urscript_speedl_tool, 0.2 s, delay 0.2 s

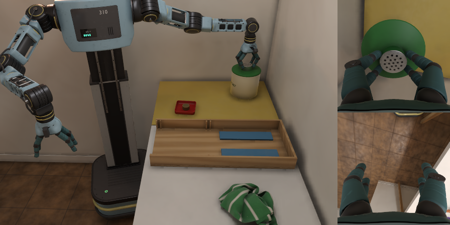R -440 708 815, 0 100 0, 98 0 19, 112, tips 19 -66 131, 19 66 131, -19 66 131, -19 -66 131. L 406 742 1510, 0 100 0, -98 0 -19, 48, tips 20 31 129, 19 -33 131, -19 -33 131, -19 31 130. Base. Camera 928, -2 57 82, 100 4 0

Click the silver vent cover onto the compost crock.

speedl(in_tool([0.001, -0.002, 0.000, 0.00, 0.00, 0.00]), a=5) # right
rq_move(0) # right
set_thumb([0.000, 0.000, 0.000]) # right
set_index([0.000, 0.000, 0.000]) # right
set_middle([0.000, 0.000, 0.000]) # right
set_ring([0.000, 0.000, 0.000]) # right
speedl(in_tool([0.009, 0.101, -0.076, 0.00, 0.00, 0.00]), a=5) # left
rq_move(87) # left
set_thumb([0.000, 0.000, 0.000]) # left
set_index([0.000, 0.000, 0.000]) # left
set_middle([0.000, 0.000, 0.000]) # left
set_ring([0.000, 0.000, 0.000]) # left
set_base([0.000, 0.000, 0.00])
